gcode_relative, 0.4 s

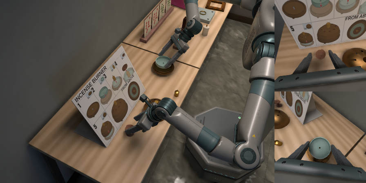R 545 38 879, 50 35 -79, 57 -82 0, 96. L 575 541 876, 56 -10 -83, -18 -98 0, 75. Camera 370 1192 1867, 19 -65 -74, -95 -30 3

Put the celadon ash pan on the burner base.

T1 G91 G1 X0.0 Y0.6 Z-2.2 A0.0 B0.0 C0.0 S91.0
